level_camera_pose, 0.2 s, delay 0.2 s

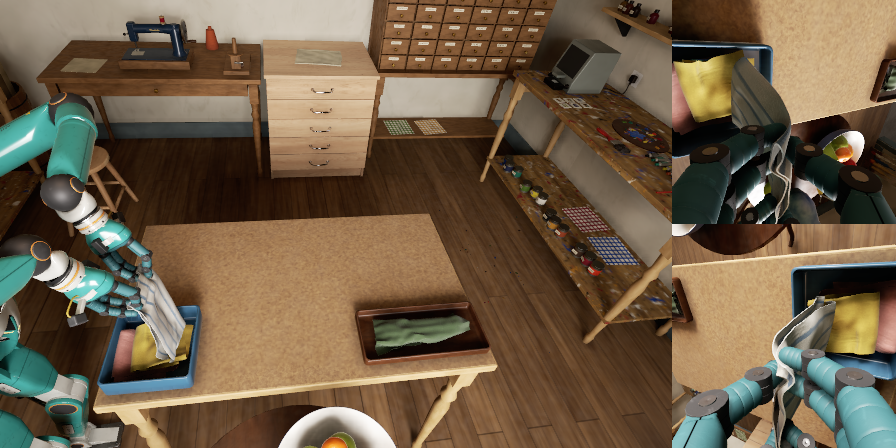R -378 728 483, 41 89 21, -89 44 -11, 0, tips 0 -6 146, 12 4 147, -12 5 147. L -384 726 569, 47 88 -11, 88 -45 12, 0, tips 0 6 146, 12 -6 147, -12 -4 148. Base. Camera 1000, 5 69 72, 100 -7 0
R406682371541589521411544489000t500500500i500500500m500500500 L404681392547588489588455512000t500500500i500500500m500500500 B500500500

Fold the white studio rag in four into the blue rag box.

R401685370539590521410542489000t500523487i500482490m500482491 L399685392544589489590458512000t500476486i500519490m500521489
